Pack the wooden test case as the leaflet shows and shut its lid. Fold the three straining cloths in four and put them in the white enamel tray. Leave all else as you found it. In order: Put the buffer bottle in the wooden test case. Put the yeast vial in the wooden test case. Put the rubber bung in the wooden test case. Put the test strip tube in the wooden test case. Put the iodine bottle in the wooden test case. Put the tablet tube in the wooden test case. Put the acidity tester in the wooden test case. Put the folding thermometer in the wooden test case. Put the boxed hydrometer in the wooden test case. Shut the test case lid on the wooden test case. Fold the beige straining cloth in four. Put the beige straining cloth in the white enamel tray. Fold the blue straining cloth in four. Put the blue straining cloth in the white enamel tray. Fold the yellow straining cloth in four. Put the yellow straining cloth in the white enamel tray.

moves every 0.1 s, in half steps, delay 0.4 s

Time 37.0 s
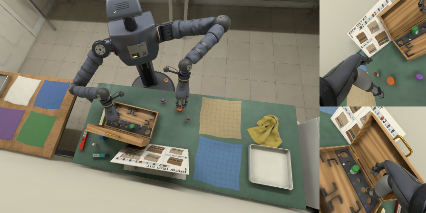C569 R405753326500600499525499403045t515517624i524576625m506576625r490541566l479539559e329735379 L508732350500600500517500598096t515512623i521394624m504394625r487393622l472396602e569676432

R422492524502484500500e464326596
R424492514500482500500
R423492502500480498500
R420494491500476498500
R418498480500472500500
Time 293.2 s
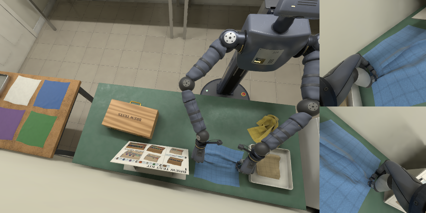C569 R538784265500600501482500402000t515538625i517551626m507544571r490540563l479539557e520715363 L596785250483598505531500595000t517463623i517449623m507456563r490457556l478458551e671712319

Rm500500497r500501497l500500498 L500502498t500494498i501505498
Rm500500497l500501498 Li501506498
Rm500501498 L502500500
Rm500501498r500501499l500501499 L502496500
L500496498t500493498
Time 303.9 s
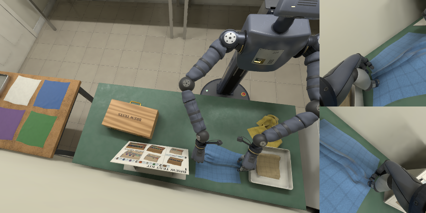C569 R538784264500600501482501402000t515538625i517551626m507545563r490543556l478542551e520715363 L597781252480596480529525592022t515479624i515427625m507457573r490459565l478460559e682712317

L501502506489502502500
L503502505492500500500
L501502502496500501500
hold
Lt500502500
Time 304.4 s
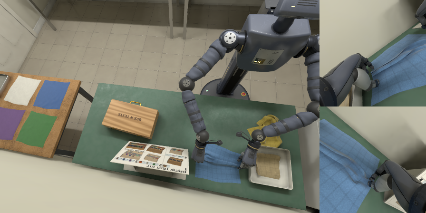C569 R538784264500600501482501402000t515538625i517551626m507545563r490543556l478542551e520715363 L598782254477591466529540587022t515479624i515427625m507457574r490460566l479461560e686717318

hold
Lt500503500
hold
L500502500
L501502506t500503501
L502502515
L503502523
L503504530e512500501
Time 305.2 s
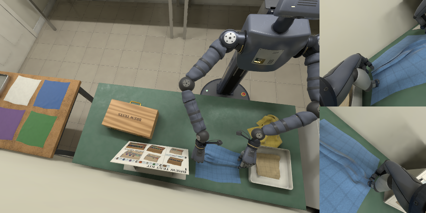C569 R538784265500600501482501402000t515538625i517551626m507545563r490543556l478542551e520715363 L598782255476590462529544585022t515479624i515427625m507457574r490460566l479461560e687718319

L505504532t500503500e513498499
L506504532e514504501
L504504534t500504500e514504501
L504504534
L505502532t500504501
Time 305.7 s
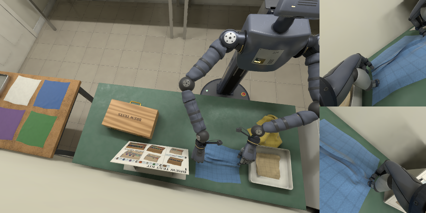C569 R538784265500600501482501402000t515538625i517551626m507545563r490543556l478542551e520715363 L599782260476590462529544585022t515478624i515427625m507457574r490460566l479461560e690719319

L505502532t500504501
L505504532
L505504532500498500500
L505504530e506502501
L504504526500500500500
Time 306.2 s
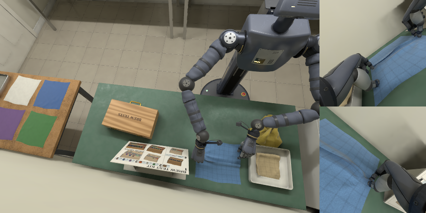C569 R538784265500600501482501402000t515538625i517551626m507545563r490543556l478542551e520715363 L600782269476589462529544585023t515480624i515427625m507457574r490460566l479461560e693719319

L503504519t500505500
L502504515
Lt499505500
hold
hold
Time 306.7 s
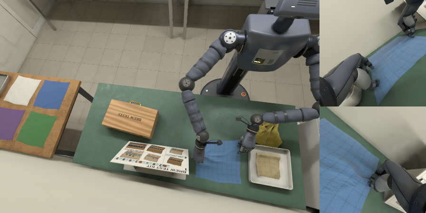C569 R538784265500600501482501402000t515538625i517551626m507545563r490543556l478542551e520715363 L602782277476589462529544585022t516479625i515427625m507457574r490460566l479461560e696720320

L500492500t498507500i500498500
L500484498
L498480491504498499500t499503500
L498484485509498496500t500498500
L495492478514498495500t501496500
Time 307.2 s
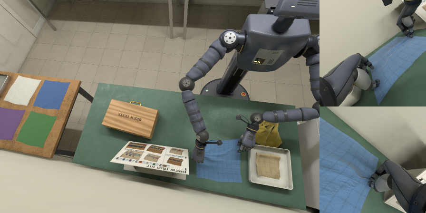C569 R538784265500600501482501402000t515538625i517551626m507545563r490543556l478542551e520715363 L602782279476589462529544585023t516480624i515427625m507457574r490460566l479461560e696721320

L494500474516496496500e483478492
L494502474516496496500e479480493
L494502476516496494500e481484495
L494502476518496494500e479484495
L494502476517496496500e479482495
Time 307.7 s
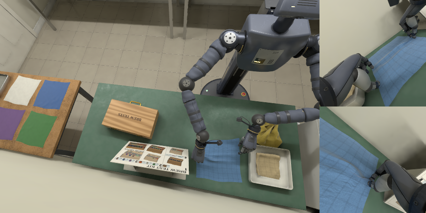C569 R538784265500600501482501402000t515538625i517551626m507545563r490543556l478542551e520715363 L601778275479593469528536589027t515483624i515425625m507457574r490460566l479461560e696717319

L496502472516496496500
L494502474516496496500
L494504474516496494500
L494502474516496494500
L496502474516496496500
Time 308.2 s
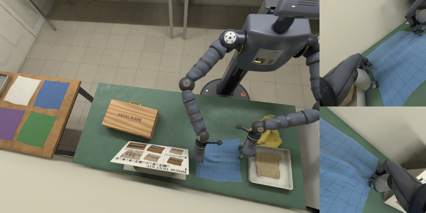C569 R538784264500600501482501402000t515538625i517551626m507545563r490543556l478542551e520715363 L600779269485597483526520595026t515482624i515425625m507457574r490460566l479461560e690712317

L496504476516496496500
L496512483511498497500
L496520491
L499522498e489506502
L500518498500498500500
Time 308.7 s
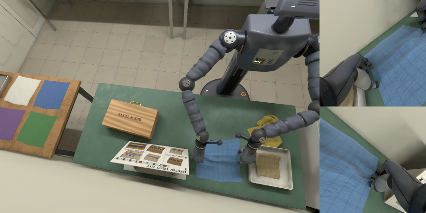C569 R538784265500600501482501402000t515538625i517551626m507545563r490543556l478542551e520715363 L599780263490600498523504597026t515482624i515425625m507457574r490460566l479461560e682710317

L500510498
hold
hold
L500502500
L500504500
